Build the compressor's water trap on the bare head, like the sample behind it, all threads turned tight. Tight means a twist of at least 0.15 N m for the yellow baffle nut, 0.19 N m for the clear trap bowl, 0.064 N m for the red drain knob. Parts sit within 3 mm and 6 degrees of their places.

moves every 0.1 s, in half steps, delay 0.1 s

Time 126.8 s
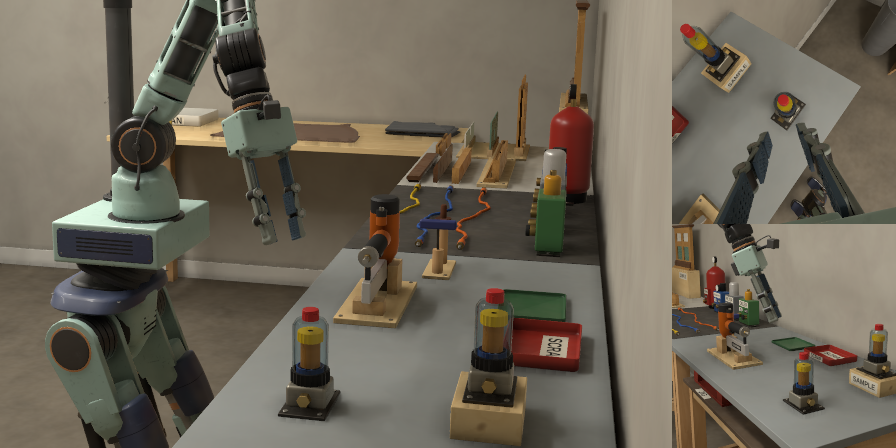C513 R475592637524592468420500440040e445497741

hold
hold
hold
hold
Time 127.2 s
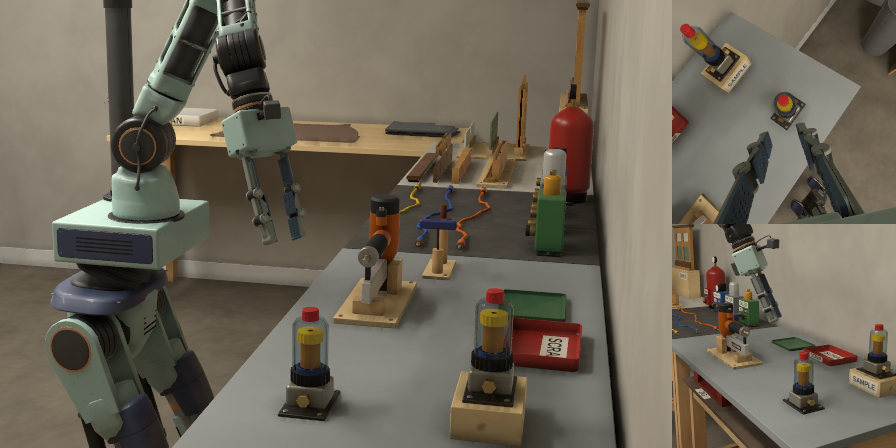C513 R475592637524592468420500440040e445497741

done
